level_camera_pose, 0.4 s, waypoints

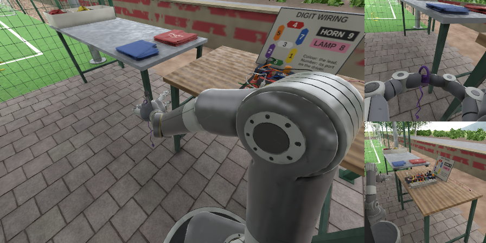R -186 466 581, -44 31 84, 88 -3 47, 7, tips 0 -17 157, 30 125 157, 0 14 160, -30 119 162. Base. Head 17 46. Camera 1221, 0 72 70, 100 0 0
R453616395456531584588497547007t500500500i500500500m500500500r500500500 B500500500 E500500

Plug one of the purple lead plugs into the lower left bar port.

R453596395456531584588497547000t500523485i500502499m500464472r500502499
